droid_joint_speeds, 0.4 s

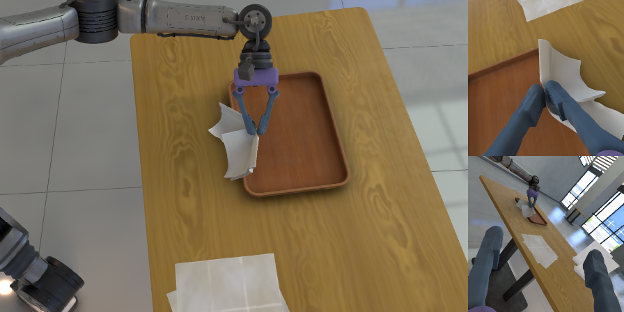R joints 24 31 -6 112 -67 75 -72, 440 -140 1023, 4 100 -7, 92 -1 40, 100. L joints 4 66 9 61 -67 85 -86, 442 612 827, 46 -62 -64, -80 -59 0, 2. Torso joints 162. Camera 787 62 1769, -31 42 -85, 81 59 0

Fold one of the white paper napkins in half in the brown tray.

[0.00, 0.00, 0.00, 0.00, 0.00, 0.00, 0.00, 0.00, 0.00, 0.00, 0.00, 0.00, 0.00, 0.00, 0.00, 0.95, 0.000]
